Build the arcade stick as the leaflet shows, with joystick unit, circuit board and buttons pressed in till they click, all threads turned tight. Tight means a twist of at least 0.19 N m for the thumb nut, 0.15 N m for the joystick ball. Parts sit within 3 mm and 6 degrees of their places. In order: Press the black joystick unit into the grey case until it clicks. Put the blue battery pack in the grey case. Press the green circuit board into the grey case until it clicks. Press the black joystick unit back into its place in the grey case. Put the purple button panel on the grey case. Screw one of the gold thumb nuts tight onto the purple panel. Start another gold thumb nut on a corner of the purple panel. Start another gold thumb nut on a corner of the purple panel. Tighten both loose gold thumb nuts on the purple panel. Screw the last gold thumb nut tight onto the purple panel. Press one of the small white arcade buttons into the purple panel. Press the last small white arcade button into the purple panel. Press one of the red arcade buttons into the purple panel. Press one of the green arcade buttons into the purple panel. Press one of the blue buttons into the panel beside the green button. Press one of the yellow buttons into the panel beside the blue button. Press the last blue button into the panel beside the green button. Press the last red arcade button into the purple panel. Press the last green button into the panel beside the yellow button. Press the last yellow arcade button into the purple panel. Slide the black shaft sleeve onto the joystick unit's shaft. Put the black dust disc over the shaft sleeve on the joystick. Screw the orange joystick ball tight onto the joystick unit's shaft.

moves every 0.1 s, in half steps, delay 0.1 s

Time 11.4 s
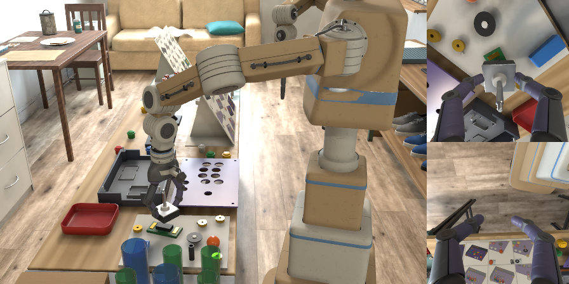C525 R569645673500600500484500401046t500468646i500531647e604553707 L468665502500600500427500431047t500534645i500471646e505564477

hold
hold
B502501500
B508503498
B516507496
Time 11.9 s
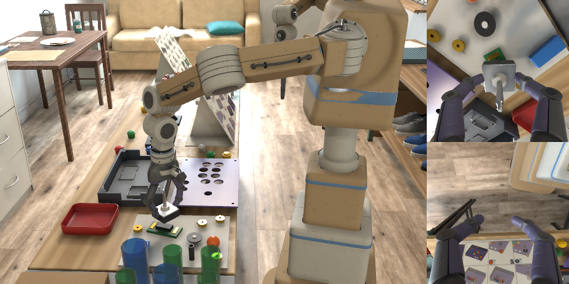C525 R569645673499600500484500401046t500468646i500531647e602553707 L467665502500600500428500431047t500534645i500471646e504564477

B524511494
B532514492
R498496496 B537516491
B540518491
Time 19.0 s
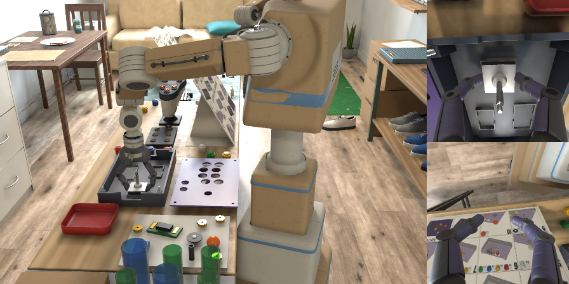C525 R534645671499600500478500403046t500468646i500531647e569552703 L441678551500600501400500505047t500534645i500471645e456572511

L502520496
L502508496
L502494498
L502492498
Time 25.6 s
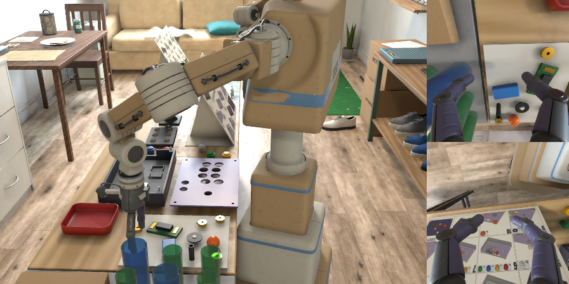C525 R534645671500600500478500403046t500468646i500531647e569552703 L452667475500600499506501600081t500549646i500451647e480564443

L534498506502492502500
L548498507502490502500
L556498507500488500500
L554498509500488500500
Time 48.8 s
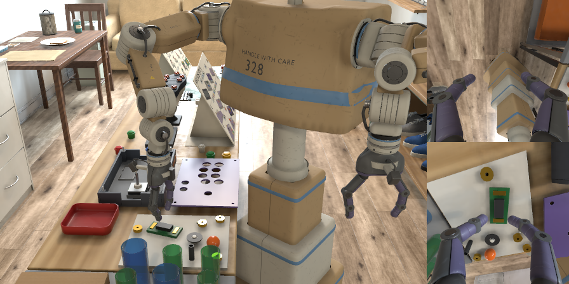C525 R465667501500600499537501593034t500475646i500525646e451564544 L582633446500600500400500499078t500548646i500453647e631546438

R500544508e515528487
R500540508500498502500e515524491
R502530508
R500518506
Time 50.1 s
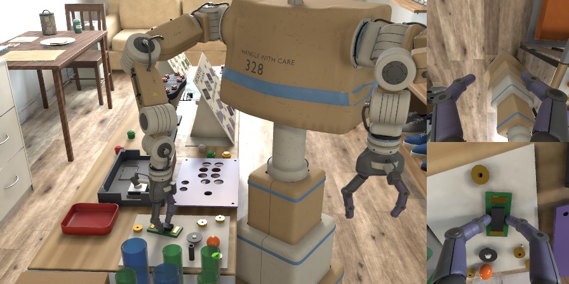C525 R465678503500600500536500593022t500481646i500520646e453571542 L582633446500600500400500499078t500548646i500453647e631546438

Rt500501500i500496500
Rt500511495i500484494
Rt500523488i500468483
Rt500532481i500457471
Rt500530482i500458472
R500494502t500530483i500458473
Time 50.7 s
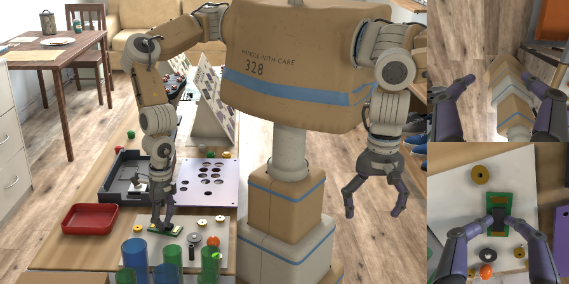C525 R465678503500600500536500593015t500485645i500517646e453571542 L582633446500600500400500499078t500548646i500453647e631546438

R500488502
R500480504
R495472514500504500500
R488464533500514500500
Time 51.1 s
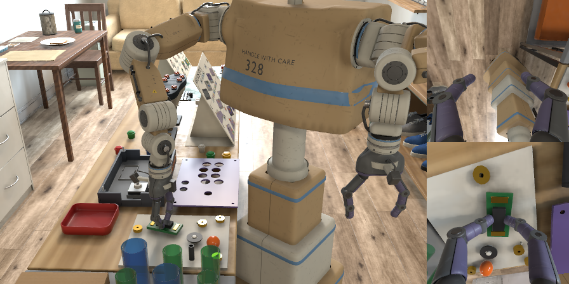C525 R465675503500600500536500593015t500486645i500517646e453570542 L582633446500600500400500499078t500548646i500453647e631546438

R479456553500524498500
R470450564500530498500
R466446576502534500500
R463444584502538500500
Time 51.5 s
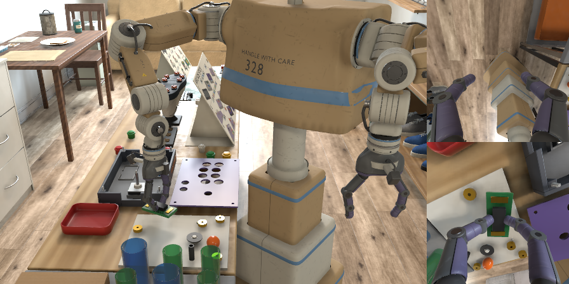C525 R460666513500600499552501586015t500486645i500517646e444564551 L582633446500600500400500499078t500548646i500453647e631546438

R461446588500538498500
R459452592500538498500
R456460596502538500500e467468590
R456466598502540500500
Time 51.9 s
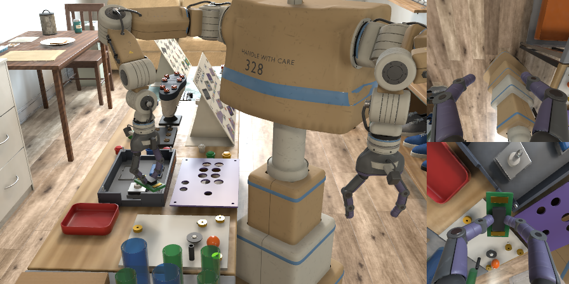C525 R452656531500600499573501568015t500486645i500517646e433557570 L582633446500600500400500499078t500548646i500453647e631546438

R456474598502540498500
R456484600502540498500
R456496598502538498500e494518608
R454506602502538500500e502528612
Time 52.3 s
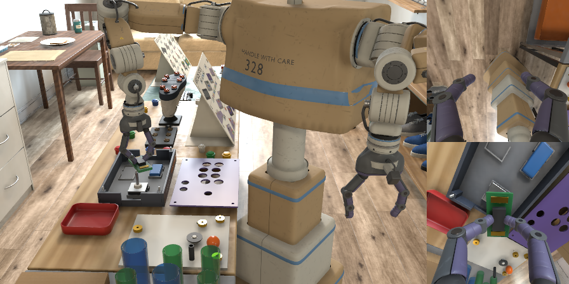C525 R442652551500600499590500545015t500486645i500517646e428553592 L582633446500600500400500499078t500548646i500453647e631546438

R456514600502538500500e510524607
R458522596500538500500e519520595
R459532590500538500500e521528585
R463540584502536500500e526530570
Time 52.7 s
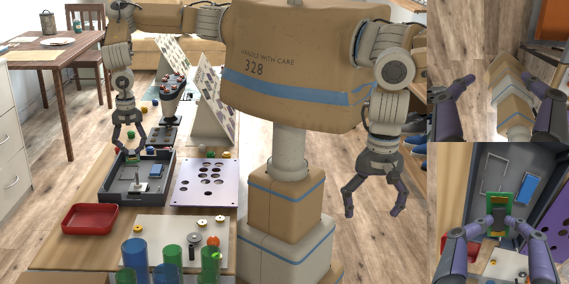C525 R433656572501600499598499518015t500486645i500517646e430558616 L582633446500600500400500499078t500548646i500453647e631546438

R472546567502532502500
R481552545500526502500
R493550522500516502500
R498540508
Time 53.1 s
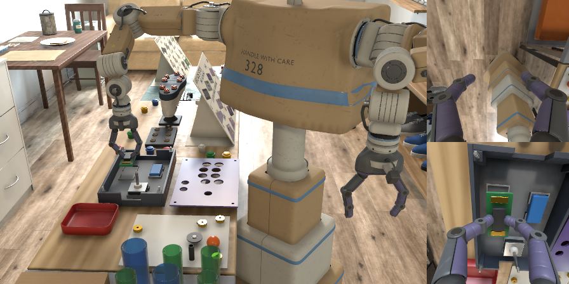C525 R427666584501600500600499497015t500486645i500517646e434564627 L582633447500600500400500499078t500548646i500453647e631546438

R502526502
R502510500
hold
Rt500529484i500457472
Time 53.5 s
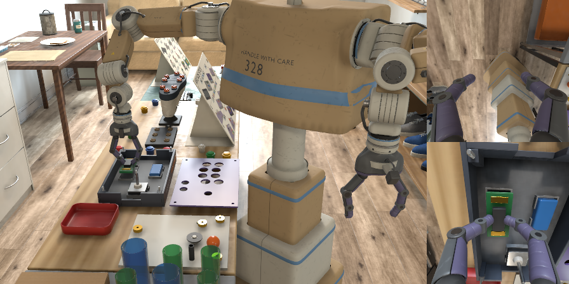C525 R427672584500600500600500495015t500486645i500517646e433566625 L582633446500600500400500499078t500548646i500453647e631546438

R502498500
R502504498496502504500
R500516496491502512500
R502520498489502513500
R502516500
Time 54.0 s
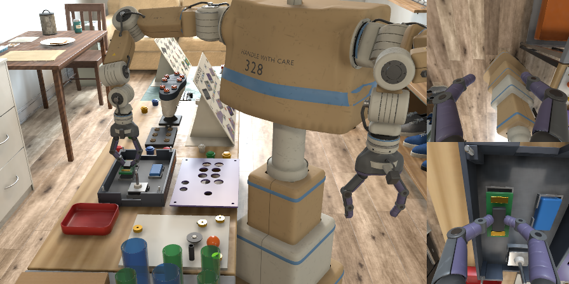C525 R427673584497600497600503495015t500485645i500517646e434566626 L582633446500600500400500499078t500548646i500453647e631546438

R502508502
R502504500
R504502502
R506500502
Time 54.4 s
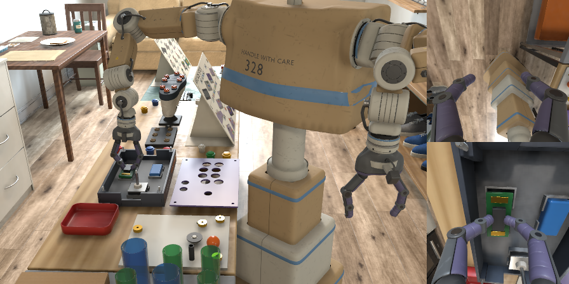C525 R427676583493600494600506494015t500485645i500517646e434568627 L582633446500600500400500499078t500548646i500453647e631546438

R506500504
R506500504
hold
R502500502502500496500
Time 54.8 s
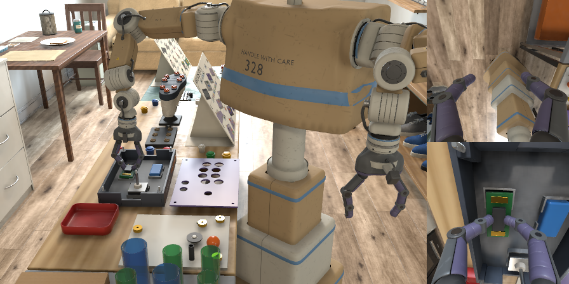C525 R427677584493600494600506494015t500485645i500517646e434568627 L582633446500600500400500499078t500548646i500453647e631546438

R502502500504500492500
R500504500505500490500
R500504500502500492500
R500504498502500494500
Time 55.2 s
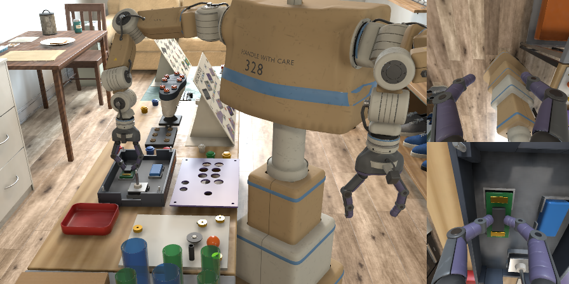C525 R427677584499600496600501494015t500485645i500517645e433568624 L582633446500600500400500499078t500548646i500453647e631546438

R500502498
hold
hold
R500492500
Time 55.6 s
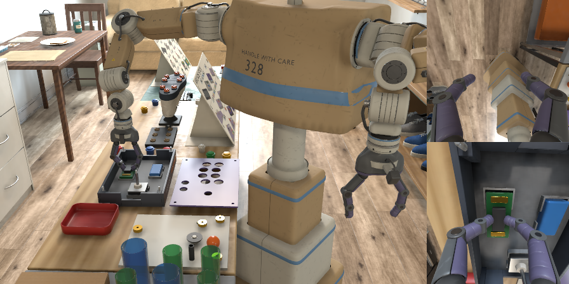C525 R427677584500600497600500494015t500485645i500517645e433568624 L582633446500600500400500499078t500548646i500453647e631546438

R500480500
R502470502
R502468502
R502478500504500500500
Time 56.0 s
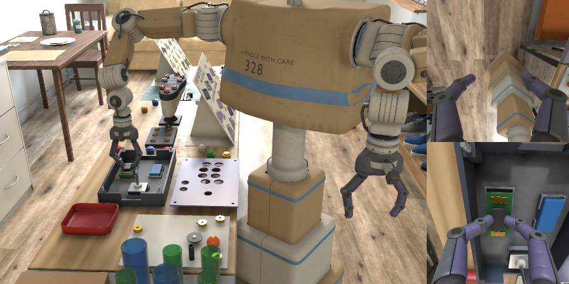C525 R427674584500600497600500494015t500485645i500517645e433567625 L582633446500600500400500499078t500548646i500453647e631546438

hold
R500498498504498500500
hold
hold
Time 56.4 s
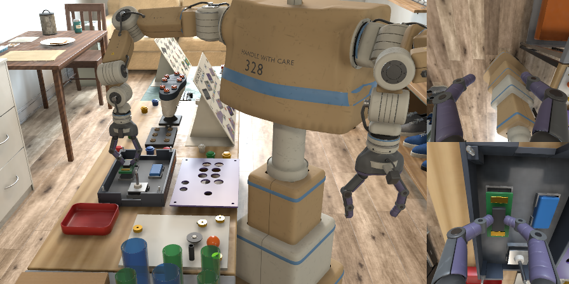C525 R427672583500600500600500495015t500485645i500517645e433566624 L582633446500600500400500499078t500548646i500453647e631546438

R504496502
hold
R502498500498500502500
R504510502494502508500
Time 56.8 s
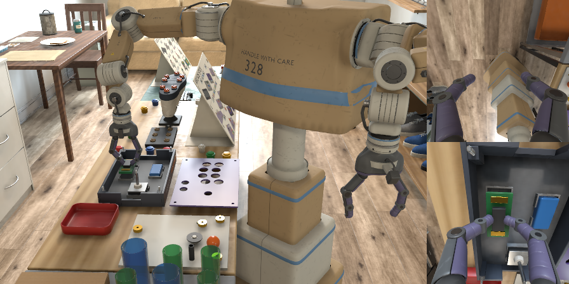C525 R427672584500600500600500495015t500485645i500517645e433566624 L582633447500600500400500499078t500548646i500453647e631546438

R506520504489502513500
R504518504491500512500
R502510502
R502506500
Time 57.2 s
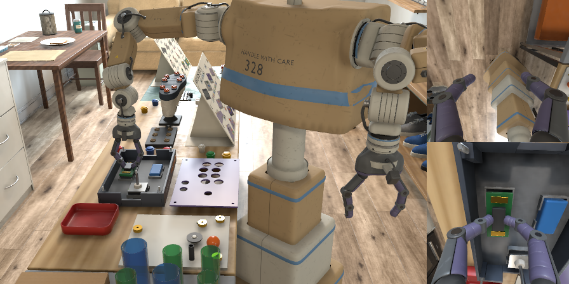C525 R427675584494600495600506494015t500485645i500517645e434567627 L582633447500600500400500499078t500548646i500453647e631546438

R502504498
R504502502
R506498504
R506498506
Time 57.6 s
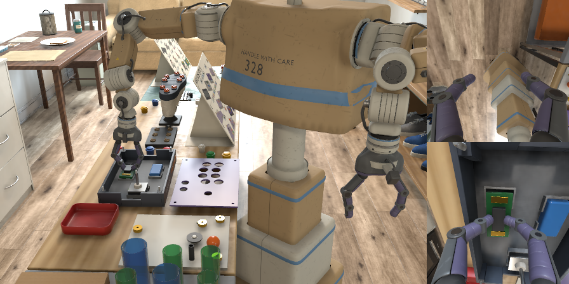C525 R427677584493600494600507494015t500485645i500517645e434568627 L582633446500600500400500499078t500548646i500453647e631546438

hold
R504500502502500496500
R504500502504500492500
R502502500505500490500
